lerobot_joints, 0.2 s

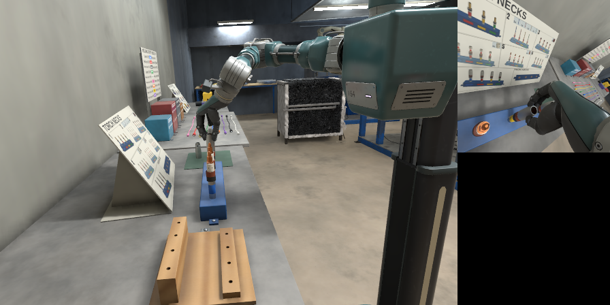R joints 99 55 -107 127 -125 98 -64, 473 -211 975, 0 -4 -100, 73 -69 2, 15, tips 14 30 124, 24 60 125, 7 60 125, -10 43 56, -22 42 51. Torso joints 701. Base. Camera 471 667 1180, -6 -96 -29, -100 8 -5
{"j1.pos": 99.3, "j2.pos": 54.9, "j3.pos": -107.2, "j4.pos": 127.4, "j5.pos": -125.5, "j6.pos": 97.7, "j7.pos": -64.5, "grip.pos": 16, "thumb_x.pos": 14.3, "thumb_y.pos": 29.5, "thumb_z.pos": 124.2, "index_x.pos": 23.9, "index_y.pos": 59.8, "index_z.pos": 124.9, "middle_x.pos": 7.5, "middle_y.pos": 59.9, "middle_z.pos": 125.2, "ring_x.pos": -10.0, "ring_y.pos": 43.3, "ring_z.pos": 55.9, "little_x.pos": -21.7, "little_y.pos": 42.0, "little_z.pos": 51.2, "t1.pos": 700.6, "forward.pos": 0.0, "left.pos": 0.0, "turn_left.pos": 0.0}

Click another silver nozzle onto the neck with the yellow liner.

{"j1.pos": 98.2, "j2.pos": 54.7, "j3.pos": -107.8, "j4.pos": 127.0, "j5.pos": -126.4, "j6.pos": 96.8, "j7.pos": -64.1, "grip.pos": 1, "thumb_x.pos": 17.7, "thumb_y.pos": 57.6, "thumb_z.pos": 113.3, "index_x.pos": 21.5, "index_y.pos": 47.9, "index_z.pos": 120.8, "middle_x.pos": 5.4, "middle_y.pos": 42.8, "middle_z.pos": 116.2, "ring_x.pos": -10.1, "ring_y.pos": 43.5, "ring_z.pos": 55.4, "little_x.pos": -22.0, "little_y.pos": 41.9, "little_z.pos": 51.6, "t1.pos": 700.0, "forward.pos": 0.1, "left.pos": 0.0, "turn_left.pos": 0.0}
